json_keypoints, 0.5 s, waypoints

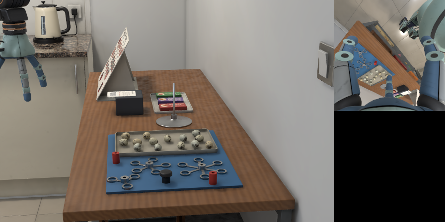R 131 -269 284, 0 0 -100, 0 100 0, 142, tips 0 -82 147, 71 41 147, -71 41 147. Base. Camera -119 -1633 637, 43 85 -30, 89 -45 -1
{"arm": {"points": [130.9, -269.0, 403.8, 130.8, -350.0, 283.7, 130.8, -187.9, 283.8], "thumb": [0.0, -81.8, 146.7], "index": [70.7, 40.7, 146.7], "middle": [-70.7, 40.8, 146.7]}, "base": [0.0, 0.0, 0.000]}

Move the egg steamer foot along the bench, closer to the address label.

{"arm": {"points": [130.8, -267.3, 404.2, 130.8, -348.4, 284.3, 130.8, -186.3, 284.2]}, "base": [21.0, -57.8, 0.088]}
